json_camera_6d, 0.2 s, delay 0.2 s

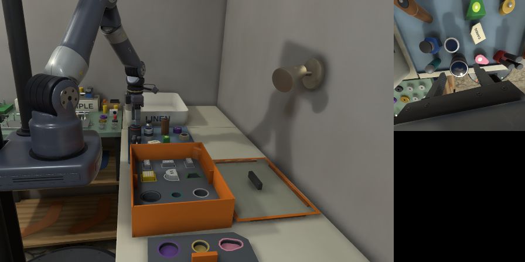R -271 -50 1266, -7 93 35, 39 35 -85, 67. Base. Camera 533, 7 -93 -36
{"arm": {"position": [-0.271, -0.050, 1.266], "rotation": [0.919, -0.077, 0.387, 0.389, 0.347, -0.854], "gripper": 0.067}, "base": [0.000, 0.000, 0.000]}

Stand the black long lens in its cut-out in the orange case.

{"arm": {"position": [-0.271, -0.044, 1.269], "rotation": [0.919, -0.077, 0.386, 0.388, 0.350, -0.853], "gripper": 0.067}, "base": [0.000, 0.000, 0.000]}
